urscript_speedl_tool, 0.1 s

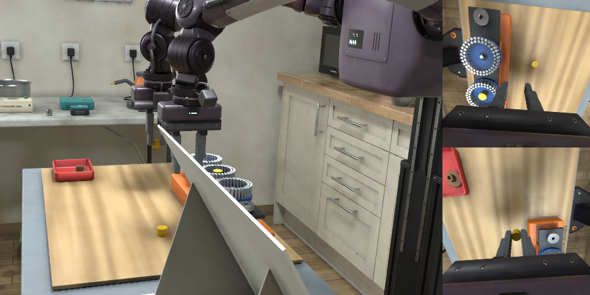R -131 306 1237, -1 100 0, 95 1 32, 17. L -48 302 1022, 0 100 0, -95 0 -32, 32. Base. Camera 435, 1 25 97, 100 -5 0

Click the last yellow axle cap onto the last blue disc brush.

speedl(in_tool([-0.178, 0.146, -0.019, 0.00, 0.00, 0.00]), a=5) # right
rq_move(255) # right
speedl(in_tool([0.071, 0.133, 0.098, 0.00, 0.00, 0.00]), a=5) # left
rq_move(180) # left
set_base([0.000, 0.000, 0.00])
